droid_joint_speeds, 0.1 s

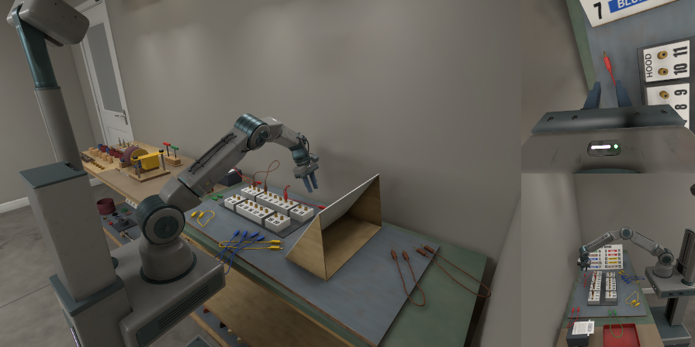R joints 14 54 25 65 -45 63 -58, 742 -89 107, 13 -32 -94, -97 16 -19, 27. Torso joints 488. Base. Camera -260 -674 629, 69 62 -36, 65 -75 -4

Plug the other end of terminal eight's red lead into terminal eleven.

[-0.30, 0.29, -0.24, -0.33, -0.32, 0.37, -0.30, 0.75, 0.000, 0.000, 0.000, 0.00]
